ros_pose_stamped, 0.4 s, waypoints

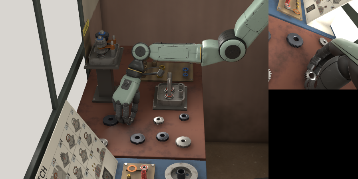R 609 318 19, 0 0 -100, 17 99 0, 22, tips 20 35 149, 31 77 150, 8 76 150, -13 49 74. Base. Camera -75 1550 1079, 39 -74 -55, -90 -44 -5
pose: {position: {x: 0.6091, y: 0.3179, z: 0.0191}, orientation: {x: 0.084, y: 0.996, z: 0.002, w: 0.000}}
gripper: {position: 0.0223}
thumb: {thumb_x: 0.0195, thumb_y: 0.0347, thumb_z: 0.1486}
index: {index_x: 0.0311, index_y: 0.0766, index_z: 0.1499}
middle: {middle_x: 0.0078, middle_y: 0.0757, middle_z: 0.1499}
ring: {ring_x: -0.0134, ring_y: 0.0488, ring_z: 0.0741}
base: {forward: 0.0000, left: 0.0000, turn_left: 0.000}

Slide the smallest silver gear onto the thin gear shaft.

pose: {position: {x: 0.6087, y: 0.3169, z: 0.0270}, orientation: {x: 0.084, y: 0.996, z: 0.002, w: 0.000}}
gripper: {position: 0.0070}
thumb: {thumb_x: 0.0205, thumb_y: 0.0467, thumb_z: 0.1456}
index: {index_x: 0.0301, index_y: 0.0706, index_z: 0.1479}
middle: {middle_x: 0.0078, middle_y: 0.0697, middle_z: 0.1479}
ring: {ring_x: -0.0135, ring_y: 0.0501, ring_z: 0.0690}
base: {forward: 0.0002, left: 0.0000, turn_left: 0.000}
